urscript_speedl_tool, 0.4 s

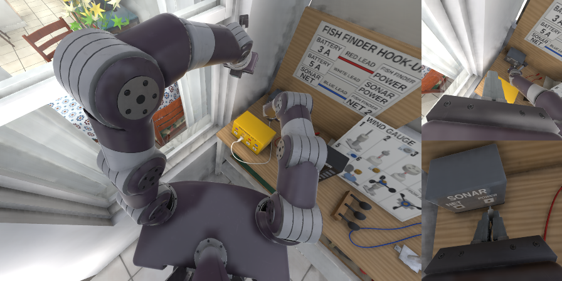R 395 757 599, 50 73 46, 68 0 -73, 12. L 114 365 498, 28 73 63, 92 -1 -40, 0. Base. Camera 809, 0 87 49, 100 0 0

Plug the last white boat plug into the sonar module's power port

speedl(in_tool([0.016, 0.001, 0.017, 0.00, 0.00, 0.00]), a=5) # right
rq_move(254) # right
speedl(in_tool([0.000, 0.000, 0.000, 0.00, 0.00, 0.00]), a=5) # left
rq_move(255) # left
set_base([0.000, 0.000, 0.000])
